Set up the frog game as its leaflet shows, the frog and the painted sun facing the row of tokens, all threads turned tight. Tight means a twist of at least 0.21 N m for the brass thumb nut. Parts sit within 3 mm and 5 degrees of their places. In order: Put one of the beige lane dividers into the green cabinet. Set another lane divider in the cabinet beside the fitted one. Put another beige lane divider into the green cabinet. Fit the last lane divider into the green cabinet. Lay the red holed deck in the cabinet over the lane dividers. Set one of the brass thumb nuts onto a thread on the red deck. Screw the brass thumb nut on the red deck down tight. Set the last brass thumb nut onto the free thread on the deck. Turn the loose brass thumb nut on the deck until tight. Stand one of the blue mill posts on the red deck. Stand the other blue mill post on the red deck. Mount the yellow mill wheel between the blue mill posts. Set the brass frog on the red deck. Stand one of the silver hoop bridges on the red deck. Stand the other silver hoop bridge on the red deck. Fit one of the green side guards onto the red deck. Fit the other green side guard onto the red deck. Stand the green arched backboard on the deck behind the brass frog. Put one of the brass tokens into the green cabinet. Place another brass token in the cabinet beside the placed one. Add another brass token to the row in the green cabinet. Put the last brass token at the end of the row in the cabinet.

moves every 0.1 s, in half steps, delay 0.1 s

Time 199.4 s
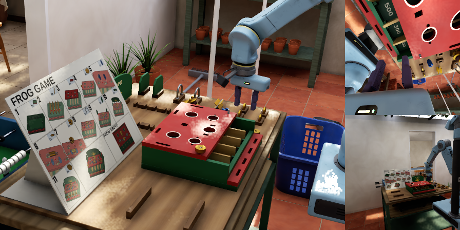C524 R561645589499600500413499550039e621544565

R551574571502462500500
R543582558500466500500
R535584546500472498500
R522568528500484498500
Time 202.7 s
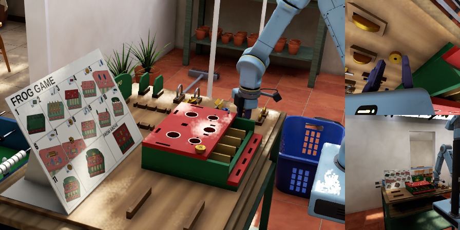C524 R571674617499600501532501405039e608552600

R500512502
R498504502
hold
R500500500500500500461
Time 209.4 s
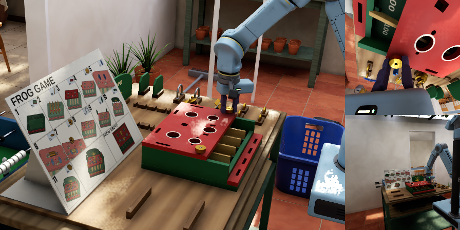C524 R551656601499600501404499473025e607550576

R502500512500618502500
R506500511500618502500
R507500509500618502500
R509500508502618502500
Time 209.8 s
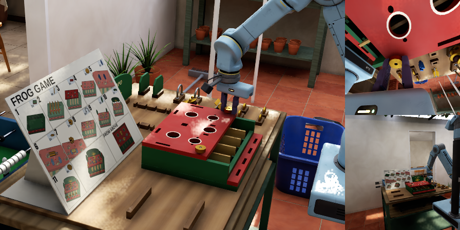C524 R552656603500600501418499558025e604551570

R511500506502618502500
R512500502502618502500
R510500500502608502500
R506500501502564502500
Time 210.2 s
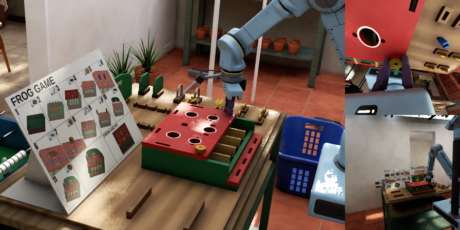C524 R554656605500600500492500600025e602554562

hold
hold
R498500502502500500511
hold
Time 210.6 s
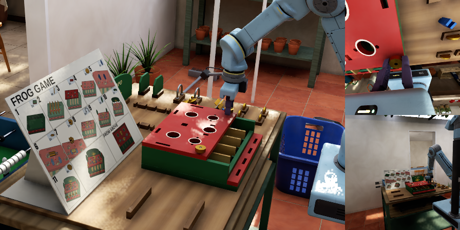C524 R556656604499600501532500595025e601555559

hold
hold
hold
R502500500500494500500
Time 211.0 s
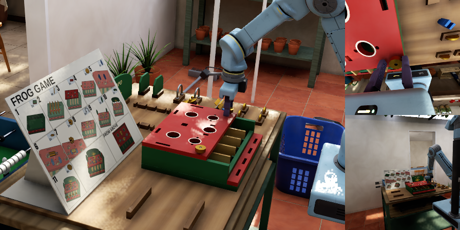C524 R555656605499600501532499595036e601555558

R501500504500488500500
R497500506500458500500
R487502504500416500500
R484500501500390500500
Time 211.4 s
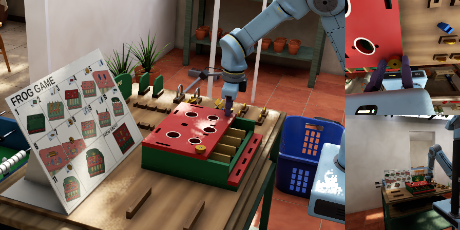C524 R555656605499600501524499597036e601554561

R482498497500382498500
R485498493500382498500
R487500490500384498500
R490500486500382500500
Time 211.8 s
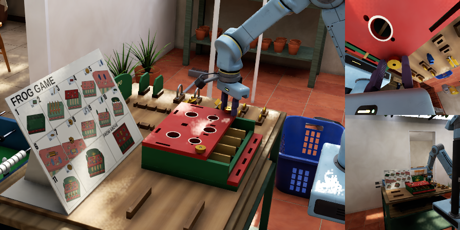C524 R552656605499600501437499578036e603552569

R493500483500380500500
R497500483500384498500
R501500484500384498500
R503500484500382500500
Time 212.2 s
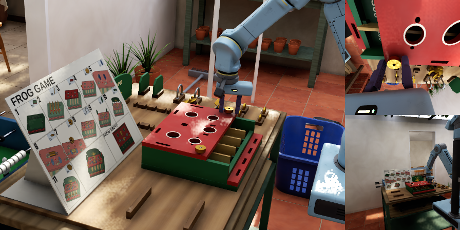C524 R550656602499600501401499511036e606550576

R509498485500380500500
R512500488500382498500
R514500490502382498500
R515500492500384500500
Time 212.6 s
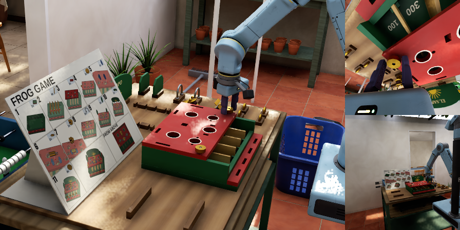C524 R552656598499600501437500422036e609549581

R515498494500386500500
R516498501500388500500
R516500503500392498500
R515500507500394498500
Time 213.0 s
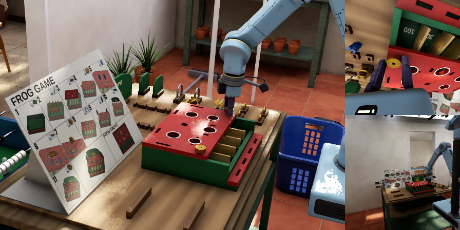C524 R554655597499600501508501400036e613548586

R513500510500394500500
R510498512500394500500
R508500513500392500500
R506500513500390500500
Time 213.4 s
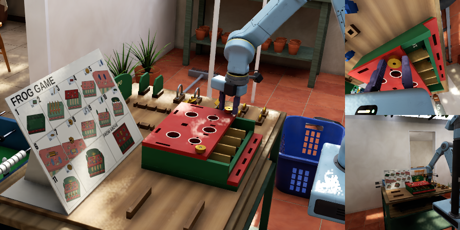C524 R557655599499600501577501437036e616547591

R504500515500392500500
R499500516500392500500
R494500511500418500500
R491498505500450500464
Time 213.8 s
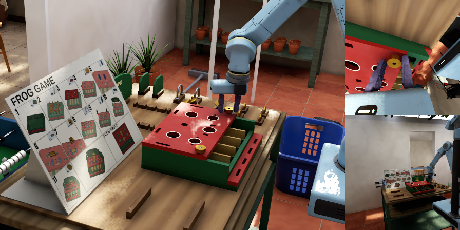C524 R558655602499600501599501513036e618548598

R494500499500478500500
hold
hold
R500500500500502500500
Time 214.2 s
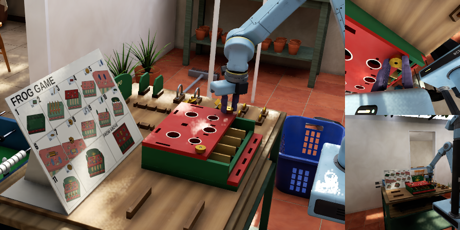C524 R557655603499600501589501545026e617548600

R501502496500532500500
R501502492500576500500
R500502488500600500500
R498502488500608500500
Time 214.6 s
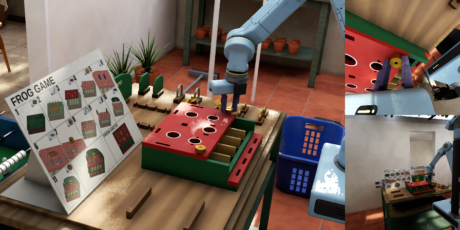C524 R557655602499600501596501529025e617548597

R496502489500608502500
R494502489500608502500
R491502490500608502500
R489502492500608502500
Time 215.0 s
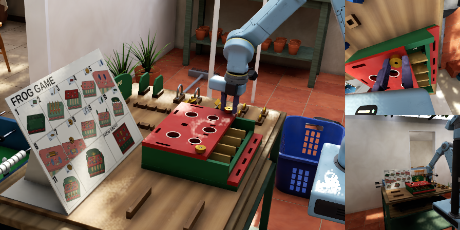C524 R557655600499600501583501444025e615547592

R489502494500606502500
R487502496500610502500
R486502498500614502500
R486502500500614502500e485504469
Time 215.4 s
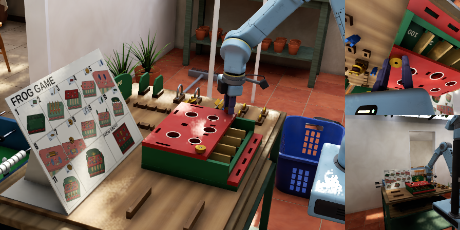C524 R555655598500600501515501401025e613548587

R487502504500614502500
R487502506500614502500
R489502508500614502500
R490502509500612502500
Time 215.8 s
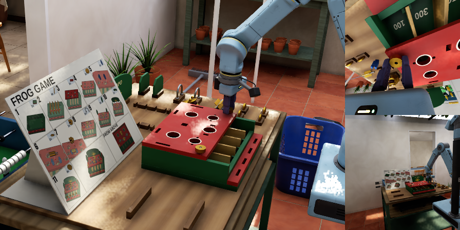C524 R552655599499600501436500423025e609549581

R492502511500614502500
R496502512502614502500
R498502512502614502500
R500502510500612502500
